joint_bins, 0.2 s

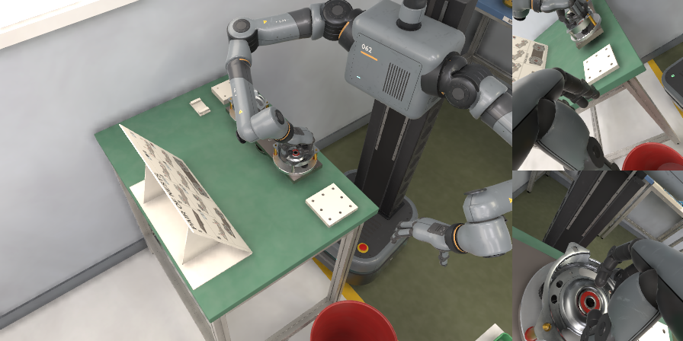R joints 71 56 -78 96 -59 89 71, 398 -82 84, 0 -1 -100, -94 35 0, 16, tips 18 24 108, 26 68 109, 6 43 74, -13 40 66. L joints 7 79 7 106 118 -93 -67, 448 380 142, 0 0 -100, 0 100 0, 96, tips 17 13 122, 29 -106 123, 6 -107 125, -18 -107 121. Torso joints 639. Base. Camera 1098 492 1124, -42 -46 -78, -72 70 -3

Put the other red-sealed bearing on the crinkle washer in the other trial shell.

135 131 133 132 134 137 130 74 128 121 130 129 137 130 128 128 128 128 128 128 127 128 128 128 128 128 128 255 128 128 128 128 128 128 128 128 128 128 128 128 128 128 128 128
